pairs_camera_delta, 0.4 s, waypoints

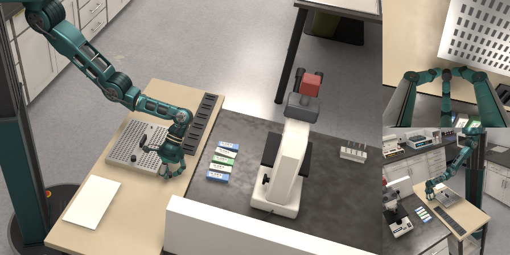R -84 174 1640, -8 74 66, 50 -54 67, 24, tips 0 -20 152, 18 10 152, -18 10 152. Base. Camera 2136, 8 -74 -66

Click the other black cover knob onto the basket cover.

position x=+0 y=+0 z=+0 grip=-21 thumb thumb_x=+0 thumb_y=+10 thumb_z=-4 index index_x=-14 index_y=-8 index_z=-6 middle middle_x=+13 middle_y=-7 middle_z=-6 | base forward=+0 left=+0 turn_left=+0.0
